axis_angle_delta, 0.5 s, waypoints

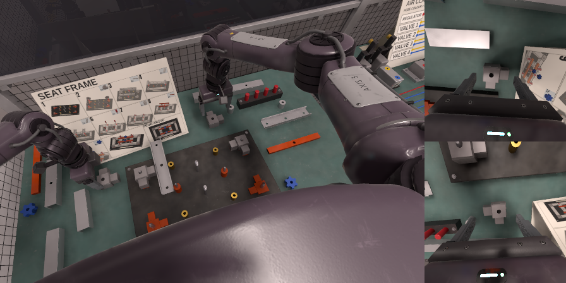R 593 -208 73, 0 0 -100, 0 100 0, 93. L 486 258 45, 0 0 -100, 100 1 0, 84. Base. Head -20 60. Camera 117 -22 707, 47 -17 -87, -34 -94 0

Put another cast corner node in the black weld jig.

right position: 0.3 0.0 -0.2; rotation: -0.72 0.32 0.61 0.6
left position: 0.3 0.0 -0.1; rotation: 0.06 0.98 0.18 0.1
